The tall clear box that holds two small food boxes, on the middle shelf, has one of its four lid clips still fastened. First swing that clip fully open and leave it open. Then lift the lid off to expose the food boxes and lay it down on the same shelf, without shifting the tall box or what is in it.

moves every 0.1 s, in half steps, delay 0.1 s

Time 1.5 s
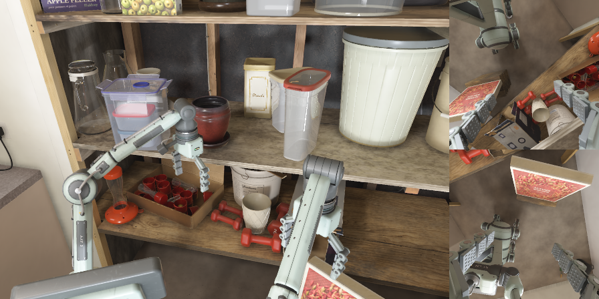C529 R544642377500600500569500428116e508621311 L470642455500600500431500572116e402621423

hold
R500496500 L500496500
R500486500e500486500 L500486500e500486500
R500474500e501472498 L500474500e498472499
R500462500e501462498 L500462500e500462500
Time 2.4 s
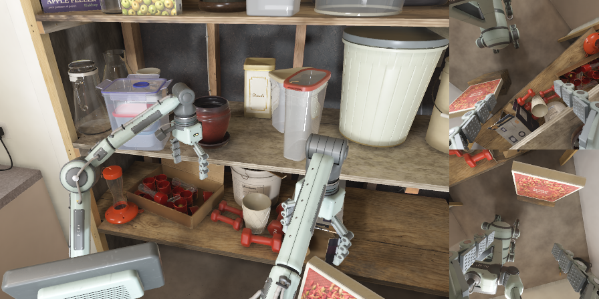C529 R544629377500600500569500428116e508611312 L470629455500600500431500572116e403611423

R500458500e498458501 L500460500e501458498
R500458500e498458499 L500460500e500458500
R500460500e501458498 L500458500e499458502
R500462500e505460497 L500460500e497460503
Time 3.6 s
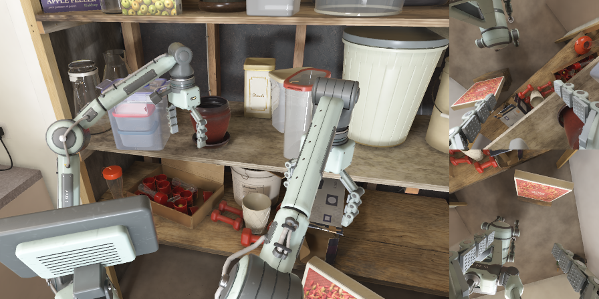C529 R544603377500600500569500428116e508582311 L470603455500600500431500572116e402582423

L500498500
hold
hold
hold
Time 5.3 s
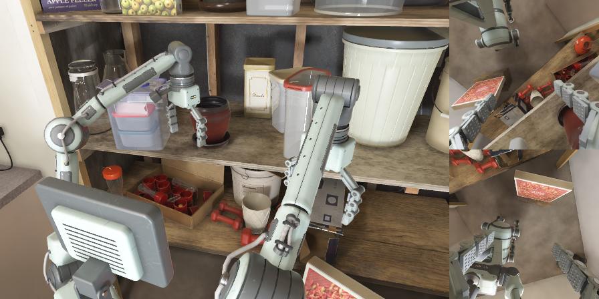C529 R544603377500600500569500428116e509582311 L470603455500600500431500572116e402582423

hold
L494498502502502499460
L487496505506506500460e481502508
L475494508513512499460e466506512
L466492512516518498500e454508515
L459490515519522499500e444510516
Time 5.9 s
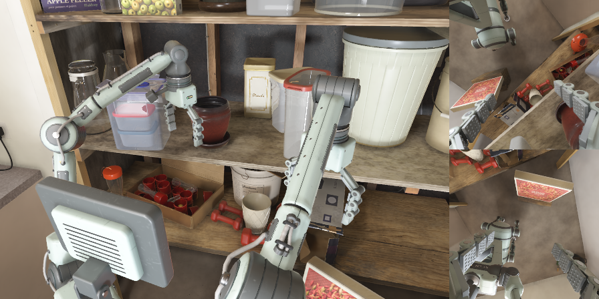C529 R544603377500600500569500428116e508582311 L467603456501600505434497575116e398583424

L455488516523524499460e440514518
L457490517523526499460e442522526
L461490516523526497470e447530535
L467490516523526497500e454530534
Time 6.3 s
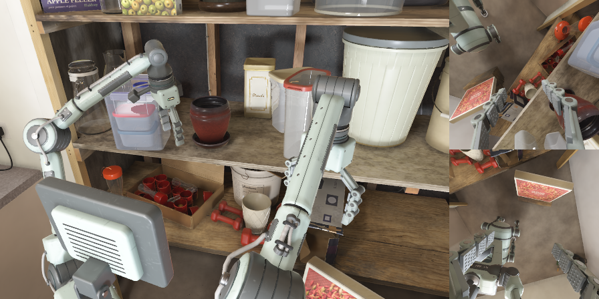C529 R544603377500600500569500428116e509582311 L458600460505598521449484585070e385586428

L474492515523528499500e460530529
L482492514523526499500e466526527
L486494514523526499500e469526524
L486496512523526499500e468528522
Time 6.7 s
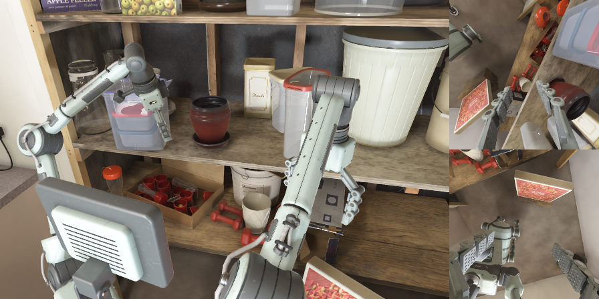C529 R544603377500600500569500428116e509582311 L451598463514591539469467589054e374594436

L480494510523524499500e466532523
L470492512523524497500e461538527
L459490515523524497500e456546529
L446488516525524498500e454554530
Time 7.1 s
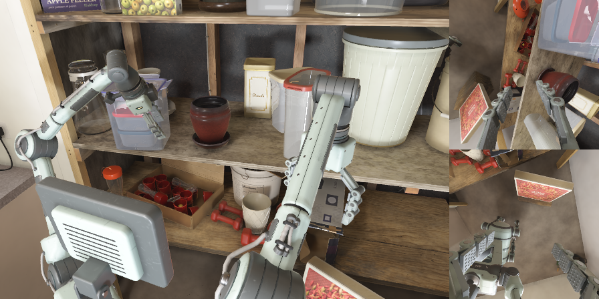C529 R544603377500600500569500428116e509582311 L447597466522584550483453587054e368600440

L438486517525524498500e453560528
L431486517525524498500e454562525
L430484518525524498500e456566525
L429484521524524496500e459566521
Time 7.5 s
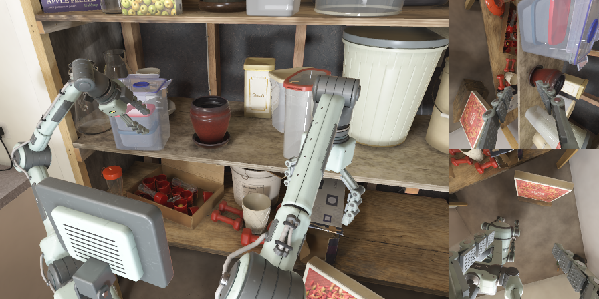C529 R544603377500600500569500428116e509582311 L434594469534572560497437577054e358613447

L429484521524522496500e465566519
L429484521525522498500e473566520
L429484523525524498500e480566519
L430484524525524498500e480564515
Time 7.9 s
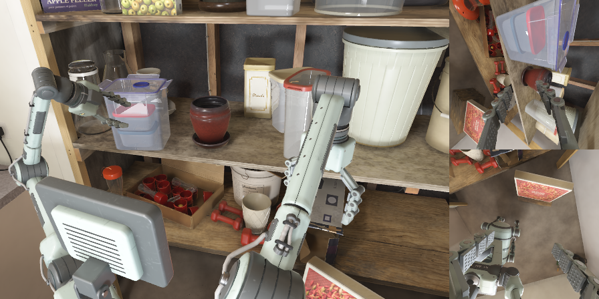C529 R544603377500600500569500428116e509582311 L418590474548559566508423563054e350628451

L430484524527522498500e480560510
L434486525527522498500e483554507
L438488528524524496500e484552504
L446488531524524496500e486548502
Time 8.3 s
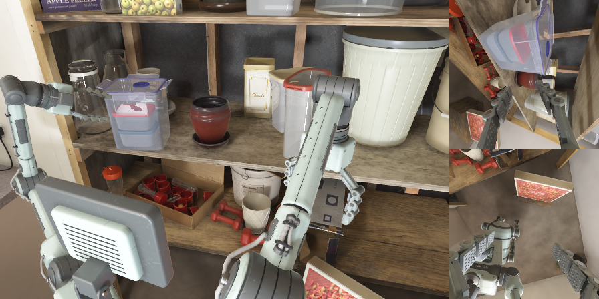C529 R544603377500600500569500428116e509582311 L403587479561544566516412544054e346641454

L454490534527522498500e483542496
L468496533525520498500e485540495
L482500531519516499500e486532493
L495500526513512499500e492520497
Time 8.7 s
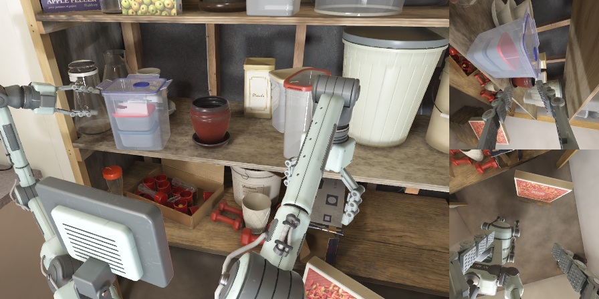C529 R544603377500600500569500428116e509582311 L392585486573530561520405523054e342651453

L501500517507508497500
hold
L501500502
hold
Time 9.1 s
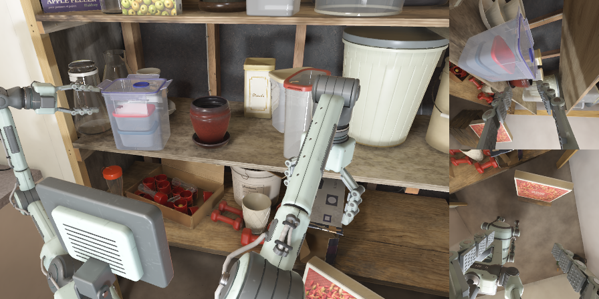C529 R544603377500600500569500428116e508582312 L392585490577526558520403516054e341654453

hold
L507504506503500497484
L516508513508500493500
L527516524514500486500
L534520531518500480500
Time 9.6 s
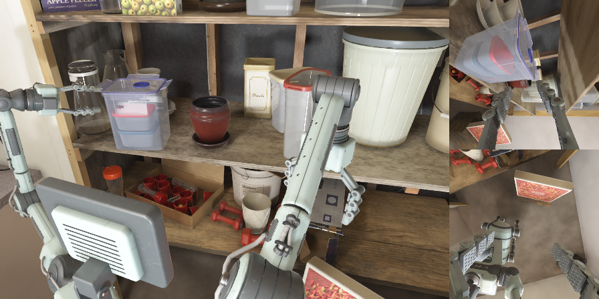C529 R544603377500600500569500428116e508582312 L394586492578522559518402513054e340657452

L540520535518500480500
L543518536516500481500
L542512535512500487500
L538506534506500493500
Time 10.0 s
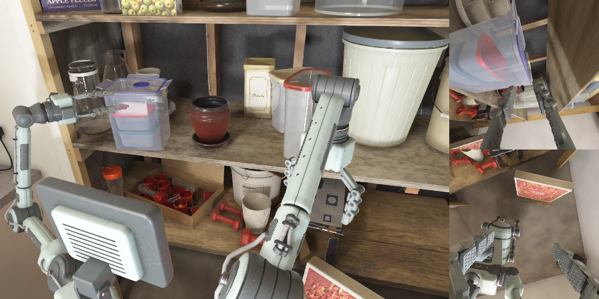C529 R544603377500600500569500428116e508582312 L402590499579503561503400501038e334669446

L531502528
L524500522
L516500517
L509500511
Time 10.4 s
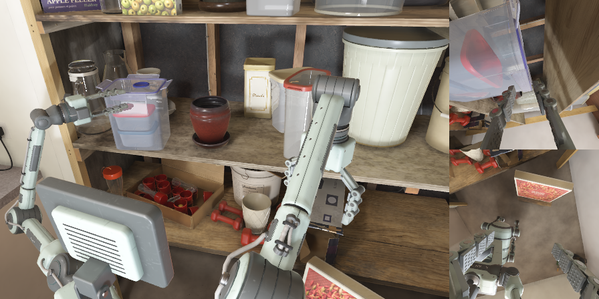C529 R544603377500600500569500428116e508582312 L409591505579499561501400498038e334669446

L503500507502500499500
L502500504
hold
L501500502
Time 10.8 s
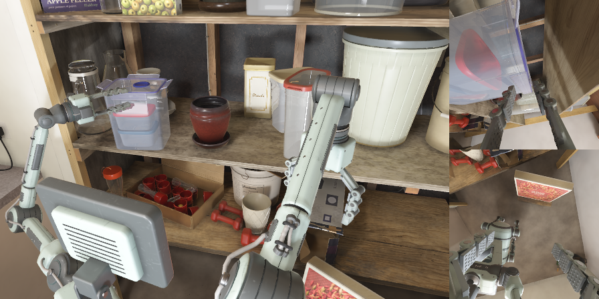C529 R544603377500600500569500428116e508582312 L410591507579499561500400498038e334669446

hold
hold
hold
L501500502500500500479
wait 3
L500500500
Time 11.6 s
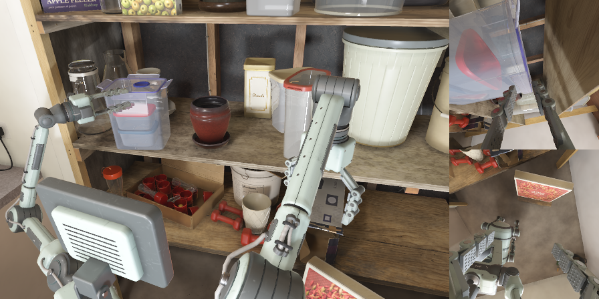C529 R544603377500600500569500428116e508582312 L410590507579499561500400497028e335669447

hold
hold
hold
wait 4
L500504500504500500500
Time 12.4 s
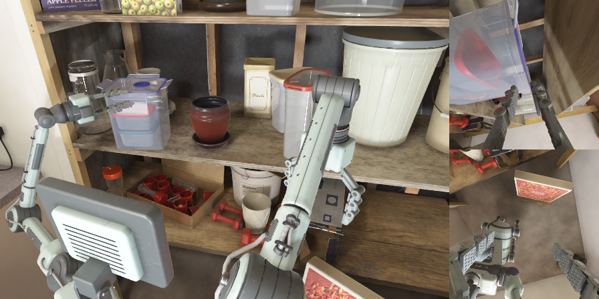C529 R544603377500600500569500428116e508582312 L410590507579499561500400497027e335669447

L499508498511500500500
L499510498517500499500
L500510500521500498500e492532486
L501510502521498498500
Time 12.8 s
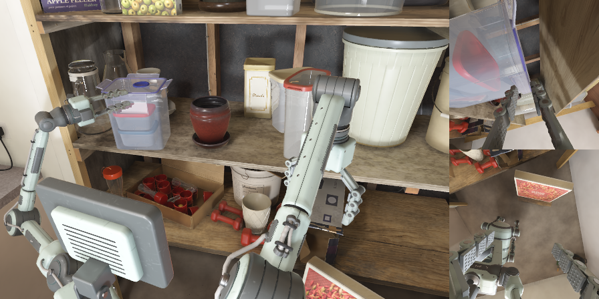C529 R544603377500600500569500428116e508582311 L410591506579492560499401488026e333672445

L500510500517498499500
L499508498513500501500
L501508502509500501500
L500506504505500502500
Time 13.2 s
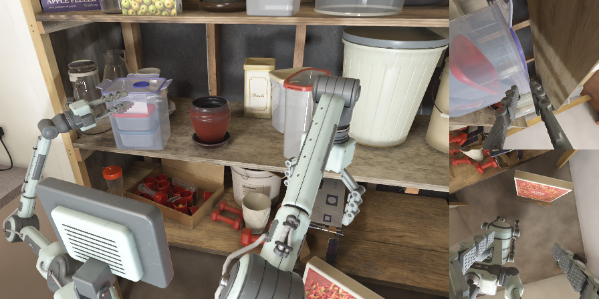C529 R544603377500600500569500428116e508582311 L410592506579485559498402478025e332676443

hold
L501506502501500502490
hold
hold
hold
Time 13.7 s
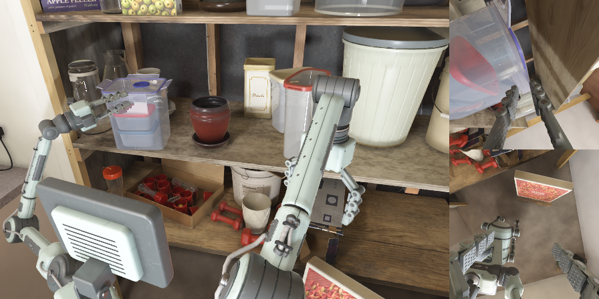C529 R544603377500600500569500428116e508582311 L410592506579484559498403477025e332676442

hold
hold
L500502500496500502500
L499498498492500501500
L499498498488500503500
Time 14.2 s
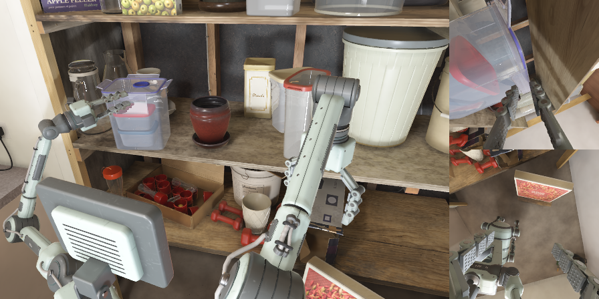C529 R544603377500600500569500428116e508582311 L410592506579485560498402478025e332676443

L500498496486500502500
L500498496481500501500
L499496498477500501500
L499496498472500501500
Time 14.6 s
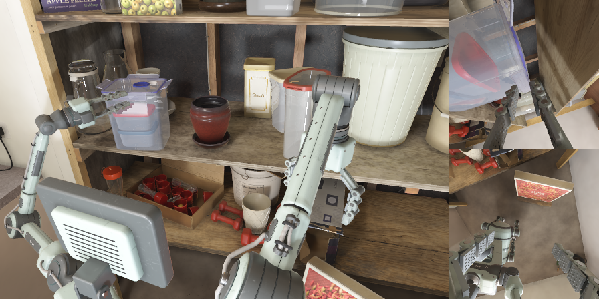C529 R544603377500600500569500428116e508582312 L410591506579493561500401488025e333673444

L500496496468500502500
L500496496464500502500
L499494498462500503500
L501502502461500505497
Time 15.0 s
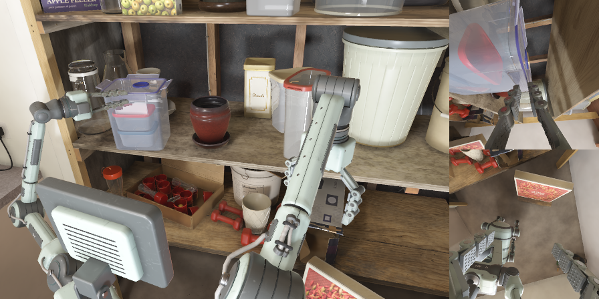C529 R544603377500600500569500428116e508582312 L410589504579508561501401512017e337665449

L500504504468500502500
hold
hold
hold
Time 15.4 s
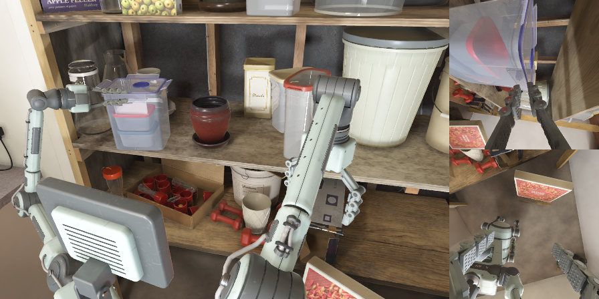C529 R544603377500600500569500428116e508582311 L410588504579518558502404528015e341658453

L499502503500500500500
hold
hold
hold
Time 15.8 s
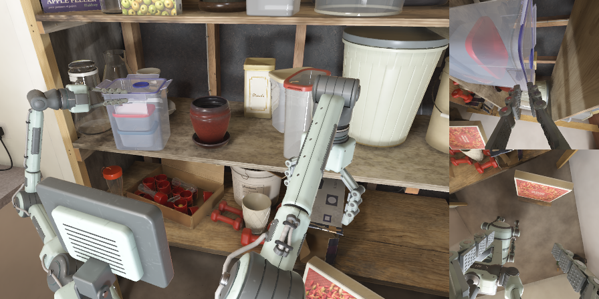C529 R544603377500600500569500428116e508582311 L410588504579518558501404528014e341658453

hold
L501502502498500501523
hold
hold
hold
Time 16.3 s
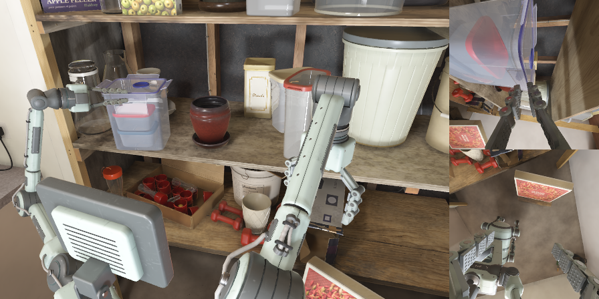C529 R544603377500600500569500428116e508582312 L410588504579519558501404529014e341657453

L498504501
hold
hold
hold
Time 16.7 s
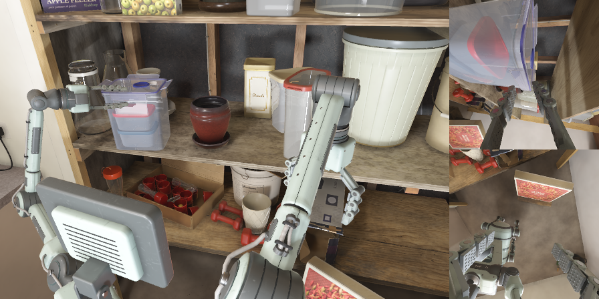C529 R544603377500600500569500428116e509582312 L410588504579519558502404529037e341658453

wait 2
L500500500503500501500
L502502499506500500500
L502504499513500499500
L501508502521500498500
L502510504525500498500
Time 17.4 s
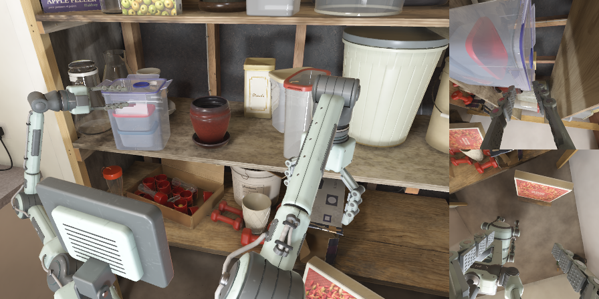C529 R544603377500600500569500428116e509582312 L410589504579516559502403524037e340659452

L503510503528500499500
L503508501526500500500
L500506500519500499500
L500506500513500499500
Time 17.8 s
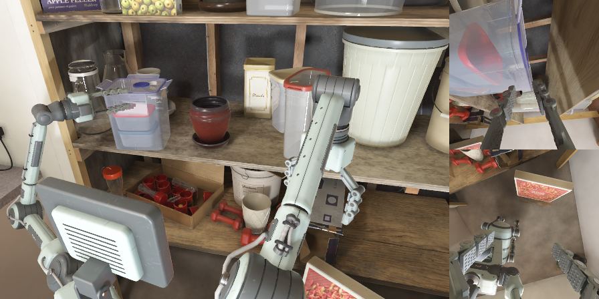C529 R544603377500600500569500428116e509582312 L411591505579503561501400504037e335667448

hold
hold
L501498502
L500498504
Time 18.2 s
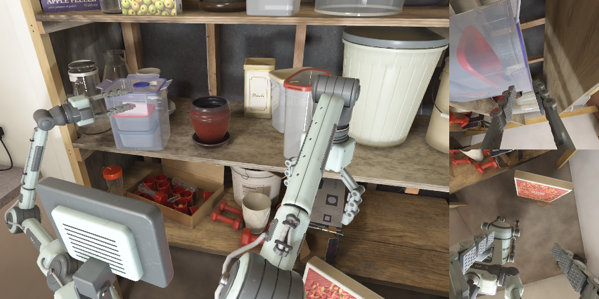C529 R544603377500600500569500428116e508582311 L411591505579499561500400498037e334669446

L500498506
L503498507
L503498507
L500500506
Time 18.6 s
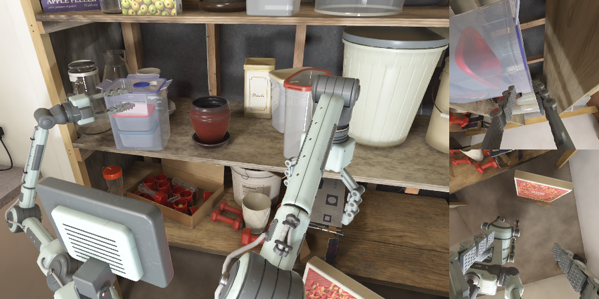C529 R544603377500600500569500428116e508582311 L411591506579499561500400499037e334668446

hold
L499500503
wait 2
L499500503502500499478
hold
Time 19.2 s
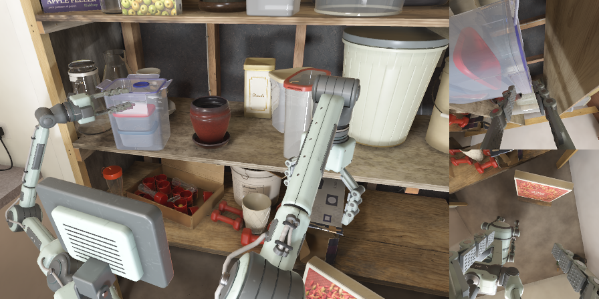C529 R544603377500600500569500428116e508582311 L411591507579499561500400499037e335668447

hold
hold
hold
hold
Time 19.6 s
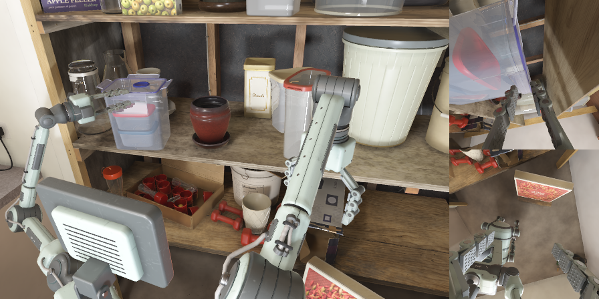C529 R544603377500600500569500428116e508582311 L411590507579499561500400498028e334668447

hold
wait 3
L502502499
L501504497506500500500
L501506497513500499500
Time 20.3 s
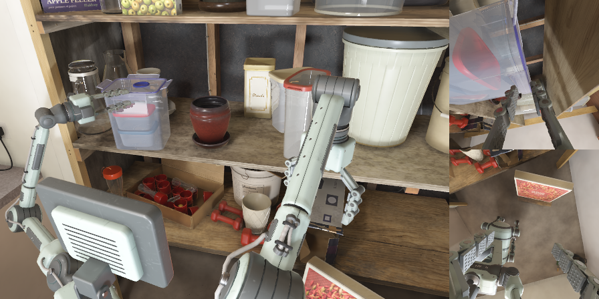C529 R544603377500600500569500428116e508582311 L411590507579498561500400497027e334668447

L501508497516500498500
L500508500517500499500
L501508502513498499500
L502506504509498501500
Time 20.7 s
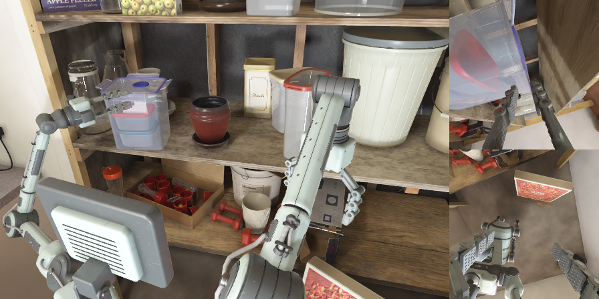C529 R544603377500600500569500428116e508582311 L411591506579492561499401488027e333672444

L502504504506500500500
hold
L501504502
hold
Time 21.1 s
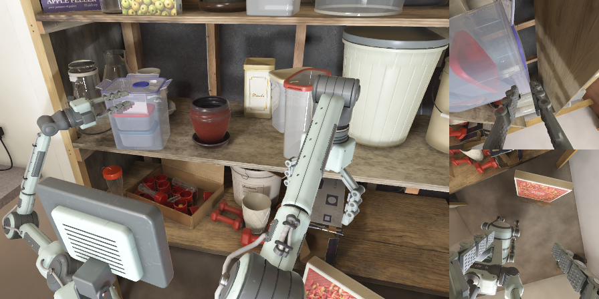C529 R544603377500600500569500428116e509582311 L411591506579490561498401486025e332673443

hold
L501504502504500500500
L501504502506500500500
hold
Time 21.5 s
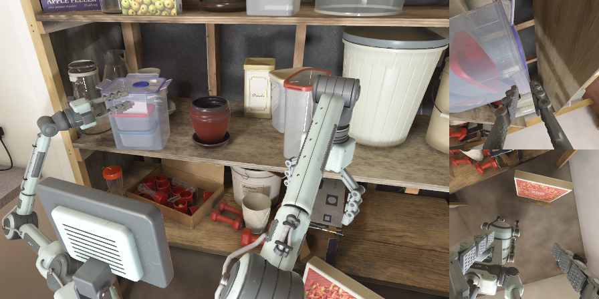C529 R544603377500600500569500428116e508582311 L411591506579489561498401484025e332673443

L501504502503500501500
hold
hold
L501504502503500501500
L501504502504500500500
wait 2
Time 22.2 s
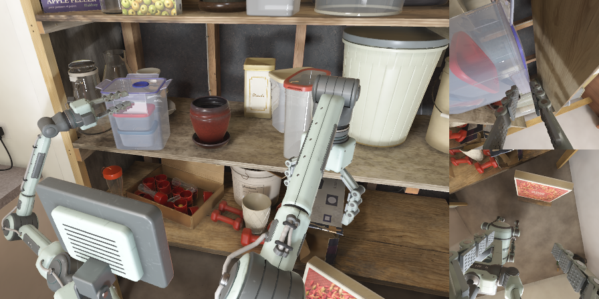C529 R544603377500600500569500428116e508582311 L411591506579488561498401483025e332674443

L501504502504500500500
hold
hold
L501504502504500500500
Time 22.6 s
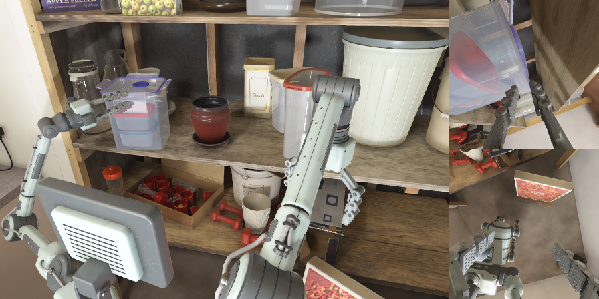C529 R544603377500600500569500428116e508582311 L411592506579487560498402482025e332674442

hold
L501504502504500500500
hold
L501504502503500501500
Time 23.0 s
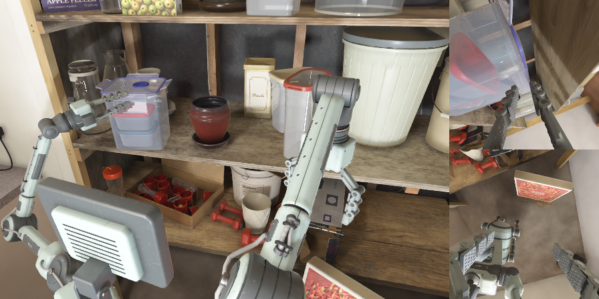C529 R544603377500600500569500428116e508582311 L411592506579486560498402481025e331674442

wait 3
L501504502504500500500
hold
hold
L501504502504500500500
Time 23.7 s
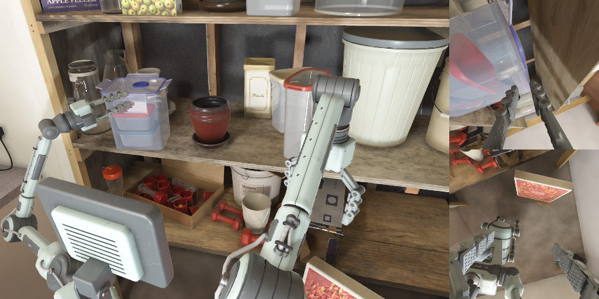C529 R544603377500600500569500428116e508582311 L411592506579486560498402480025e331675442

hold
L500504500504500500500
hold
L501504502
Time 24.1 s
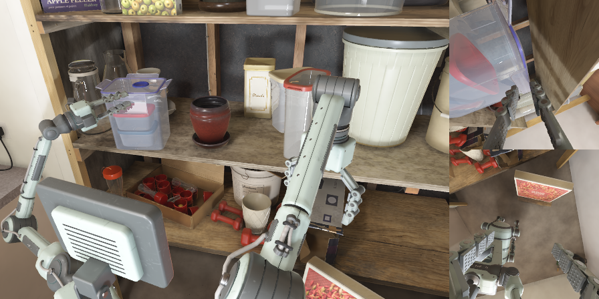C529 R544603377500600500569500428116e508582311 L411592506579485560498402478025e331675441

hold
hold
L501504502503500501500
L501504502504500500500
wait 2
L501504502504500500500
